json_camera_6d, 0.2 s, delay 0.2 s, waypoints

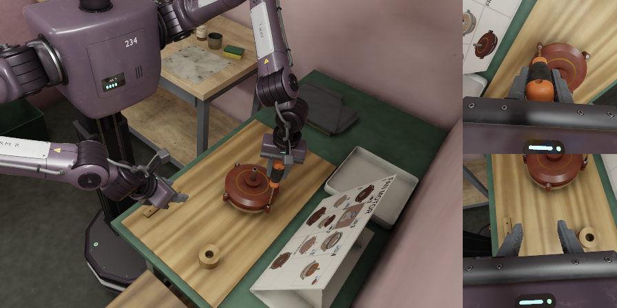R -146 97 881, 41 20 89, 70 56 -45, 52. L 126 52 927, -7 69 72, -98 -17 6, 33. Base. Camera 924, 8 -69 -72
{"right": {"position": [-0.146, 0.097, 0.881], "rotation": [0.585, -0.806, -0.091, 0.699, 0.558, -0.447], "gripper": 0.052}, "left": {"position": [0.126, 0.052, 0.927], "rotation": [-0.168, 0.705, -0.689, -0.983, -0.172, 0.064], "gripper": 0.033}, "base": [0.000, 0.000, 0.000]}

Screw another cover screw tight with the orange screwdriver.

{"right": {"position": [-0.145, 0.098, 0.881], "rotation": [0.587, -0.804, -0.094, 0.694, 0.560, -0.453], "gripper": 0.052}, "left": {"position": [0.128, 0.056, 0.931], "rotation": [-0.793, 0.392, -0.467, -0.604, -0.611, 0.512], "gripper": 0.023}, "base": [0.000, 0.000, 0.000]}
